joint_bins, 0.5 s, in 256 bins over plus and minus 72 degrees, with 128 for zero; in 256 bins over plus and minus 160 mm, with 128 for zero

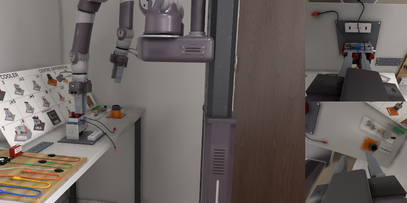R joints 23 5 64 108 5 -12 -58, 322 -305 984, 24 -12 -96, 48 -85 22, 52. L joints -34 60 22 80 0 18 -160, 407 -43 878, 0 0 -100, 23 97 0, 22. Torso joints 861. Base. Camera -41 1166 1159, 12 -97 -19, -99 -12 1

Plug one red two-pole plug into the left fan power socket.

128 128 128 128 128 128 128 141 128 128 128 128 130 127 139 51 128 128 128 128
